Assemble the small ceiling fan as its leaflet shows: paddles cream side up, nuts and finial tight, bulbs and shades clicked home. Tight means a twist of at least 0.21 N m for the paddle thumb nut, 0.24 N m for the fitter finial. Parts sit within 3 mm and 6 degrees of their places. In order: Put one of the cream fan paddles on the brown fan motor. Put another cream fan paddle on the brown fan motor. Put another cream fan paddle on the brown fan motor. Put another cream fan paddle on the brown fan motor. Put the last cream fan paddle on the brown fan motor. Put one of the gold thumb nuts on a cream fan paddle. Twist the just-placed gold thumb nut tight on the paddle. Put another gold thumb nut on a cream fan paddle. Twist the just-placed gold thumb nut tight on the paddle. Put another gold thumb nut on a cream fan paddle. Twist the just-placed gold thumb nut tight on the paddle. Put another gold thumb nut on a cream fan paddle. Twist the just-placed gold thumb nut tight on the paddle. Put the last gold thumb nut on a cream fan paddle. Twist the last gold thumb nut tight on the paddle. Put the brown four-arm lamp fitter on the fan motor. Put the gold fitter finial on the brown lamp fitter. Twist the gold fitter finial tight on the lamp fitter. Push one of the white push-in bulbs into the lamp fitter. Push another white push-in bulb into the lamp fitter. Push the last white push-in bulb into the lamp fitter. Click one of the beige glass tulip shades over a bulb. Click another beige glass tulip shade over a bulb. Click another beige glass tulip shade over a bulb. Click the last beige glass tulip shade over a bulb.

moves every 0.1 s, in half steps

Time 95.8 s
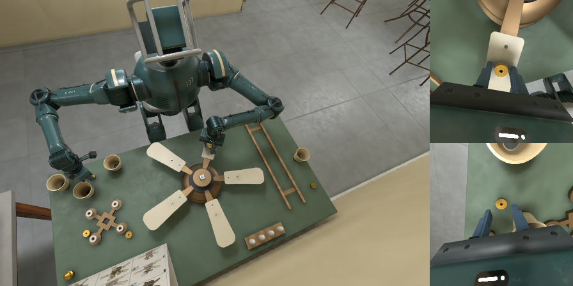C564 R376745316499600500580501440042e340691381 L517732356499600501401499514037e585684388

L500502500500380500500e500496500
L500500500498382499500
L500500500500382500500
L500500500500382500500
L500500500500380500500
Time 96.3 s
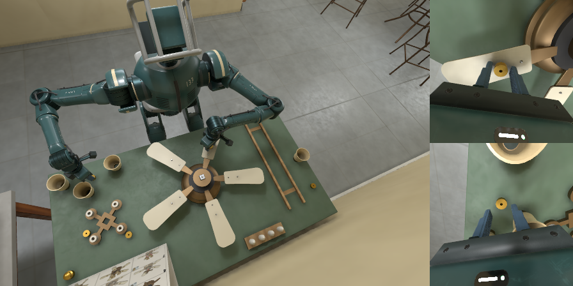C564 R376745316499600500580501440042e340691381 L517733356499600500441500419037e585685388

L500500500500382500500
L500500500500382500500
L500500500500382500500
L499500502500382500500e500500500
L499500502500384500500
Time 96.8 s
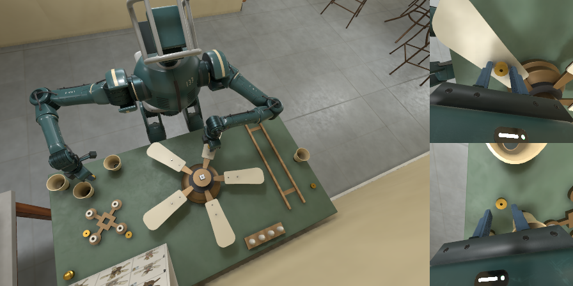C564 R376745316499600500580501440042e340691381 L517732356499600500542500409037e585686388

L500500500500380500500
L500502500500382500500
L500500500500382500500
L500500500499382502500e503500503
L500500500499380502500
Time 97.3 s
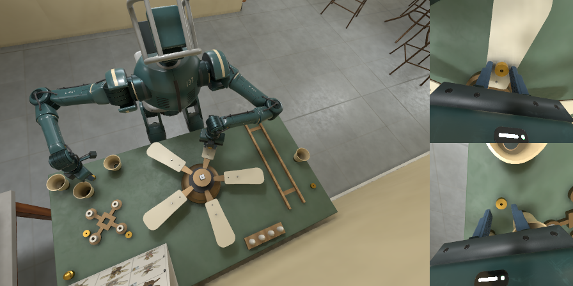C564 R376745316499600500580501440042e340691381 L517733356499600500600501494037e585687388

L502500501500382500500
L500500500500382500463
L500500500500412500500
L500500500500458500500
L500500500500490500500
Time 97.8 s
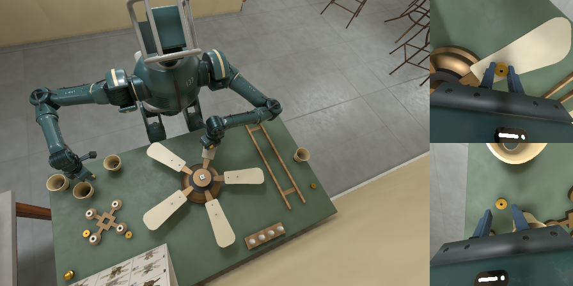C564 R376745316499600500580501440042e340691381 L517733356499600500579500561025e585688388

hold
L500500500500530500500
L500500500500576500500
L500500500500606500500
L500500500500618500500e504490502
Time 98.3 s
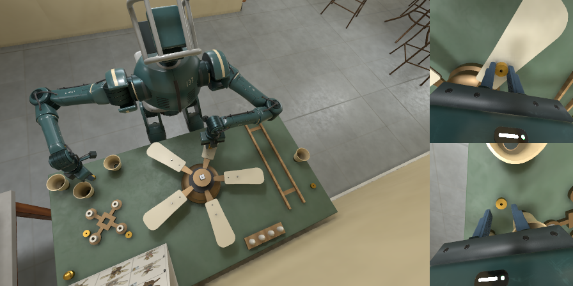C564 R376745316499600500580501440042e340691381 L517733356499600500599501510025e585688388

L500500500500618500500
L500500500500618500500
L500500500500620500500
L500500500500620500500
L500500500500618500500
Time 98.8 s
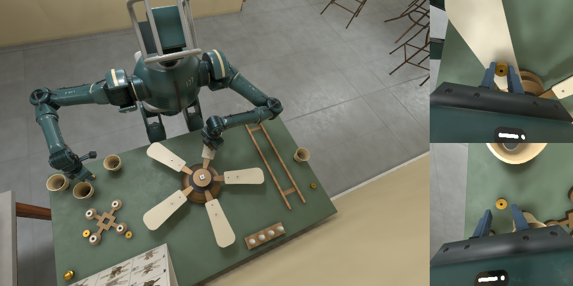C564 R376745316499600500580501440042e340691381 L517733356499600500556501417025e585687388

L500500500500618500500
L500500500500618500500e502490501
L501500498500620500500
L501500498500620500500
L501500498500618500500
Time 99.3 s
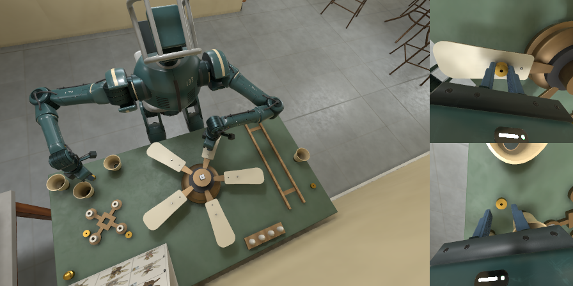C564 R376745316499600500580501440042e340691381 L517733356499600500454500411025e586685388

L501500498500618500500
L501500498500618500500
L501500498498620499500
L501500498498618499500
L499500497498618499500e499492497
